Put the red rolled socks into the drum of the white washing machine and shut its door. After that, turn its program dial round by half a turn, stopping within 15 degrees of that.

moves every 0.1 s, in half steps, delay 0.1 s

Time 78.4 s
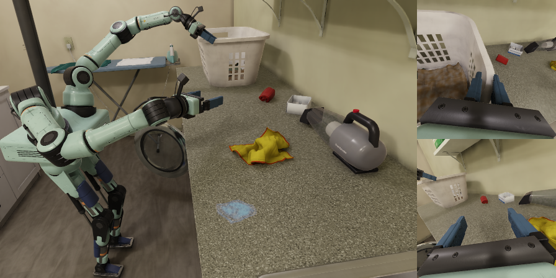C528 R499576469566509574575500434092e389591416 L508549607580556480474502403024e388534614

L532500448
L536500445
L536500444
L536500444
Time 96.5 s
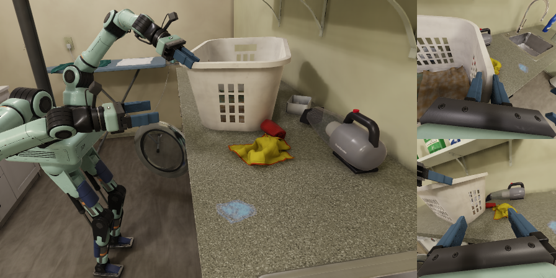C528 R459571422590505542543500409092e335591397 L486548474576548456448504414023e399519562

R509548421502484496500 L470506505497494486500
R508548419502486496500 L471508503496494483500e471474503
R507548421502486496500 L469510502497498486500
R508546423502486496500 L470512500497498486500
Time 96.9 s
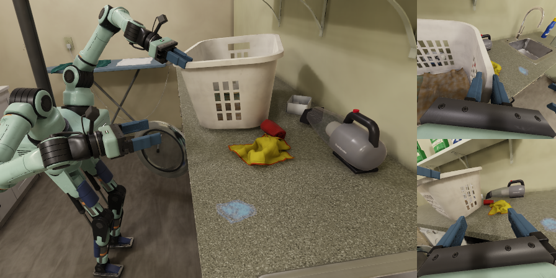C528 R461580407586502551551500414092e343604400 L481548475582539458452507413023e394514563

R508540434502488496500 L472514499498500488500
R506532448502492496500 L475514498498500488500
R504520469 L483512499
R502508486502498501500
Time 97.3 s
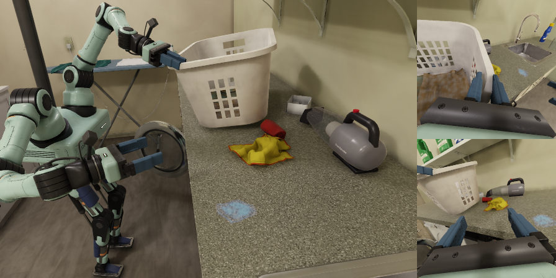C528 R461586397583500556556500417092e351605402 L476549475585532458453510413023e392513564

hold
hold
hold
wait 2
R501502498
